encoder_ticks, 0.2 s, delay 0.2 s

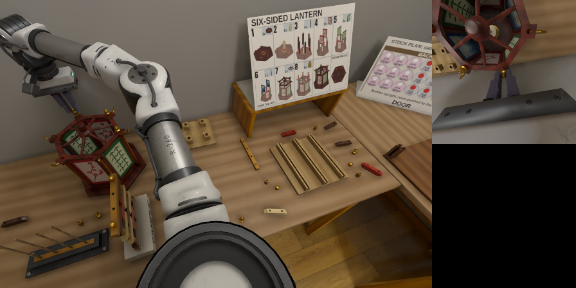R joints -16 99 -89 53 -83 96 -132, 727 458 248, 0 0 -100, -37 93 0, 12. Torso joints 676. Base. Head 0 52. Camera 245 0 680, 62 0 -79, 0 -100 0
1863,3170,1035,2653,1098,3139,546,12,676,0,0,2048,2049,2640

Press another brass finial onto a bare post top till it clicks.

1859,3165,1026,2653,1091,3138,548,0,676,0,0,2048,2048,2639
